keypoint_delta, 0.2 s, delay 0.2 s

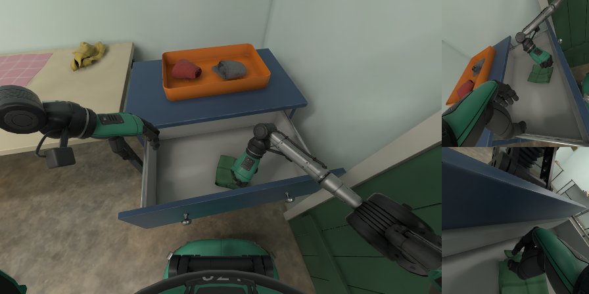R 92 592 231, 2 100 3, -59 3 -80, 3, tips 15 34 124, 16 60 125, 6 44 69, -10 41 62, -22 40 56. L -207 366 229, -1 100 -1, -79 -1 -61, 46, tips 15 -16 124, 21 -77 125, 4 -77 126, -13 -78 122, -28 -80 109. Base. Head 0 45. Camera 1216, 0 83 55, 100 0 0

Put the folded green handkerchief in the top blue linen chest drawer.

R499480502506501507494501491t500493500i499506501m500500504r500499504l500500503 L500500500497500497504500502t500500500i500500500m500500500r500500500l500500500 B500500500
